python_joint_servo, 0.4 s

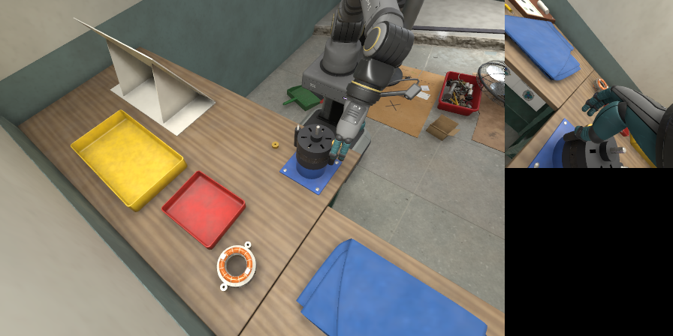R joints -24 30 8 65 -27 55 40, 575 248 952, 0 0 -100, 100 0 0, 27, tips 12 19 104, 20 58 105, 6 60 105. Torso joints 402. Base. Camera 935 330 1420, -37 -40 -84, -62 78 -10
arm.servo_j([-0.425, 0.527, 0.148, 1.130, -0.475, 0.963, 0.701])
arm.gripper.move(0.027)
arm.move_thumb(0.012, 0.019, 0.104)
arm.move_index(0.020, 0.058, 0.105)
arm.move_middle(0.006, 0.060, 0.105)
torso.move(0.402)
base.move(0.000, 0.000, 0.000)

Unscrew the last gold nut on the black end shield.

arm.servo_j([-0.332, 0.465, 0.155, 1.224, -0.429, 0.900, 0.623])
arm.gripper.move(0.028)
arm.move_thumb(0.012, 0.020, 0.104)
arm.move_index(0.020, 0.059, 0.105)
base.move(0.000, 0.000, 0.001)
